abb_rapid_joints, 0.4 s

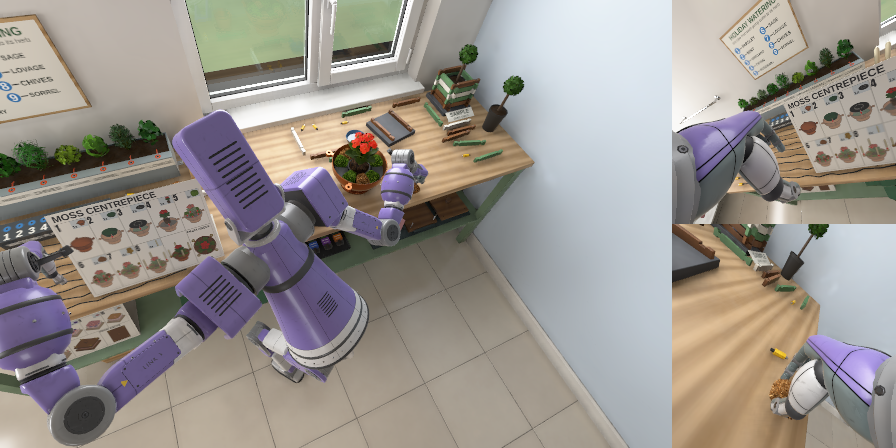R joints -13 26 90 98 18 -92 45, -61 -706 825, -7 3 -100, -48 -88 0, 16, tips 15 24 124, 15 67 126, 7 44 67, -10 41 59. L joints 53 105 11 112 106 -78 17, 421 370 1133, 0 1 -100, -99 15 0, 33, tips 15 -14 124, 15 -80 125, 7 -44 74, -10 -40 66. Torso joints 349. Base. Camera -265 299 1947, 25 -48 -84, -81 -59 9
T_ROB_R: MoveAbsJ [-12.6,26.4,90.3,97.6,18.4,-91.9,45.0], vmax, fine, tool0;
T_ROB_R: g_MoveTo 16.1;
T_ROB_R: Set_thumb [15.0,24.4,124.4];
T_ROB_R: Set_index [14.9,66.8,125.6];
T_ROB_R: Set_middle [6.8,44.2,67.3];
T_ROB_R: Set_ring [-9.8,41.4,59.4];
T_ROB_L: MoveAbsJ [52.6,105.1,11.2,112.1,106.2,-77.8,16.6], vmax, fine, tool0;
T_ROB_L: g_MoveTo 33.0;
T_ROB_L: Set_thumb [14.8,-13.8,124.2];
T_ROB_L: Set_index [14.7,-79.8,125.4];
T_ROB_L: Set_middle [6.6,-43.7,74.4];
T_ROB_L: Set_ring [-9.9,-40.4,65.9];
Set_torso [348.8];
Set_base [0.0,0.0,0.0];

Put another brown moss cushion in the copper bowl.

T_ROB_R: MoveAbsJ [-11.8,30.3,89.2,96.2,17.7,-94.0,46.4], vmax, fine, tool0;
T_ROB_R: g_MoveTo 0.7;
T_ROB_R: Set_thumb [16.0,31.3,123.4];
T_ROB_R: Set_index [15.9,59.9,124.6];
T_ROB_R: Set_middle [6.8,44.2,66.5];
T_ROB_R: Set_ring [-9.8,41.4,59.6];
T_ROB_L: g_MoveTo 33.1;
T_ROB_L: Set_index [14.7,-79.9,125.4];
T_ROB_L: Set_middle [6.6,-43.7,73.7];
T_ROB_L: Set_ring [-9.9,-40.2,65.4];
Set_base [-0.1,0.0,0.0];
